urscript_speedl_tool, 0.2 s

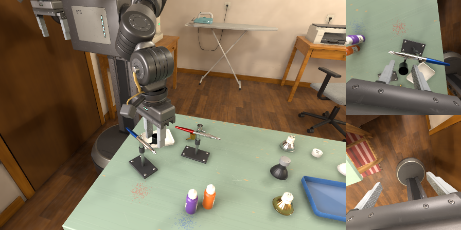R -467 166 821, 0 100 0, -92 0 39, 110. L -43 349 408, 0 100 0, -67 0 74, 42. Camera 1292, 1 55 83, 100 -2 0

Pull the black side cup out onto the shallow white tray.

speedl(in_tool([0.000, 0.000, 0.000, 0.00, 0.00, 0.00]), a=5) # right
rq_move(0) # right
speedl(in_tool([0.002, 0.002, 0.011, 0.00, 0.00, 0.00]), a=5) # left
rq_move(157) # left
